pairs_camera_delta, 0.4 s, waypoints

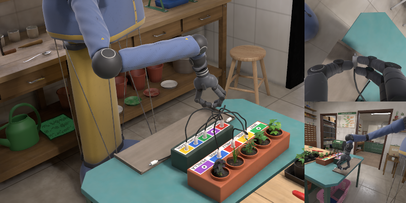R 292 20 2136, 34 81 47, 91 -14 -40, 6, tips 0 -16 159, 15 13 161, -15 11 160. Base. Camera 1878, -7 -88 -47

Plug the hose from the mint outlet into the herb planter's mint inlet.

position x=-68 y=-20 z=-1 rotation rx=-7.2 ry=-9.6 rz=-3.5 grip=-6 thumb thumb_x=+0 thumb_y=+8 thumb_z=-5 index index_x=+0 index_y=-9 index_z=-5 middle middle_x=+0 middle_y=-5 middle_z=-3 | base forward=+0 left=+0 turn_left=+0.0
